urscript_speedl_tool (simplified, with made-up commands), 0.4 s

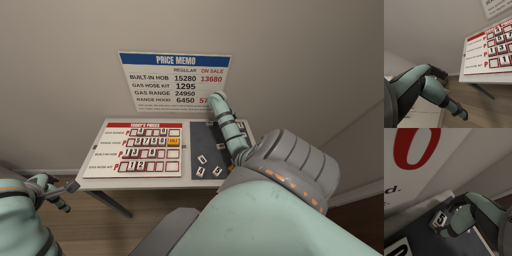R 223 586 565, 0 100 0, 95 0 30, 48, tips 13 10 104, 18 70 105, 3 70 105. L -327 413 114, 0 100 0, 73 0 -69, 81, tips 13 10 103, 18 -89 104, 3 -90 105. Base. Head -47 47. Camera 631, 4 76 65, 100 -5 0

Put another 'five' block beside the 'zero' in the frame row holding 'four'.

right: speedl(in_tool([-0.001, 0.001, 0.034, 0.00, 0.00, 0.02]), a=5)
right: rq_move(105)
right: set_thumb([0.000, 0.000, 0.000])
right: set_index([0.000, 0.000, 0.000])
right: set_middle([0.000, 0.000, 0.000])
left: speedl(in_tool([0.000, 0.000, 0.000, 0.00, 0.00, 0.00]), a=5)
left: rq_move(0)
left: set_thumb([0.000, 0.000, 0.000])
left: set_index([0.000, 0.000, 0.000])
left: set_middle([0.000, 0.000, 0.000])
set_base([0.000, 0.000, 0.000])
set_head([0.00, 0.00])
